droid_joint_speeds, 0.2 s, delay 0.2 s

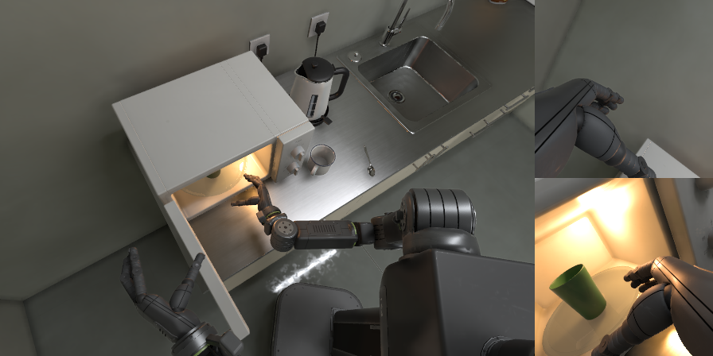R joints -16 13 -7 113 120 66 -26, 445 -356 120, 91 -22 -36, -23 -97 1, 81, tips 13 -10 103, 18 89 104, 3 89 105, -11 90 102, -23 88 86. L joints 130 21 -135 124 -19 -51 -144, 502 -77 467, 19 -96 -20, -96 -14 -24, 81, tips 13 10 103, 18 -89 104, 3 -90 105, -11 -90 102, -24 -88 86. Torso joints 925. Camera 364 -9 931, 1 -44 -90, -99 -14 6

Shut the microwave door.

[-0.57, -0.04, 0.04, 0.24, -0.27, 0.07, 0.75, 0.00, 0.000, 0.000, 0.000, 0.000, 0.000, 0.000, 0.000, 0.000, 0.000, 0.000, 0.000, 0.000, 0.000, 0.000, 0.000, -0.59, 0.34, 0.16, -0.34, -0.95, 0.77, 0.03, 0.00, 0.000, 0.000, 0.000, 0.000, 0.000, 0.000, 0.000, 0.000, 0.000, 0.000, 0.000, 0.000, 0.000, 0.000, 0.000, 0.002]
